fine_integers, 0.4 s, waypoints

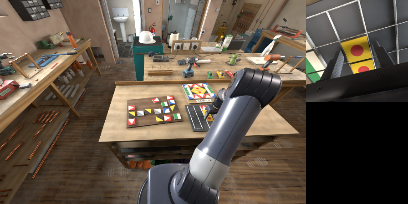R 471 -269 33, 1 0 -100, -4 100 0, 58. Base. Camera 21 152 674, 69 -1 -72, -1 -100 0
47096,-26907,3281,-599,31320,-23,5800,0,0,0

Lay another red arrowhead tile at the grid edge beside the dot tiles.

47124,-26747,3959,-605,31308,-30,5800,-19,-24,-1
